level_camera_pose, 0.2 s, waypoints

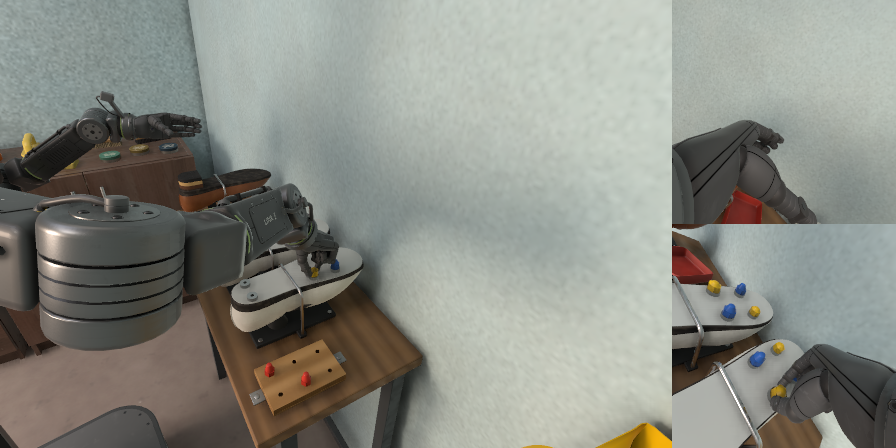R -31 457 562, -2 100 -2, 62 3 79, 3, tips 12 29 104, 13 53 105, 6 37 55, -8 34 49, -18 34 44. L -368 291 901, 93 9 -36, -36 -2 -93, 81, tips 13 10 103, 18 -89 104, 3 -89 105, -11 -90 102, -24 -88 86. Base. Camera 592, 2 53 85, 100 -3 0
R492614390498600498562503579003t500500500i500500500m500500500r500500500l500500500 L408573475593509464464498407081t500500500i500500500m500500500r500500500l500500500 B500500500

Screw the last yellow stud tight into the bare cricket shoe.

R493614390499600500597501525000t503514495i503483494m500500498r500501499l500500499
